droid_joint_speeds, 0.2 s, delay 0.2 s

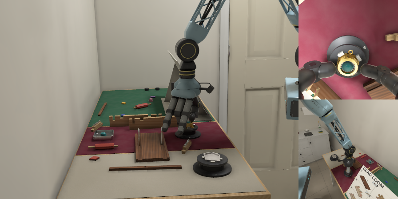R joints -30 25 -6 126 5 29 -56, 521 218 50, 0 0 -100, 23 97 0, 41, tips 0 -33 158, 30 118 163, 0 31 160, -30 121 160. Torso joints 488. Base. Camera 225 1454 468, 33 -91 -25, -94 -33 -4

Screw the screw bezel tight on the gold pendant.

[0.36, 0.00, 0.42, 0.01, -0.37, 0.00, -1.61, 0.73, 0.000, 0.000, 0.000, 0.000, 0.005, -0.006, 0.000, 0.000, 0.000, 0.000, 0.000, 0.000, 0.000, 0.000, 0.000, 0.00]
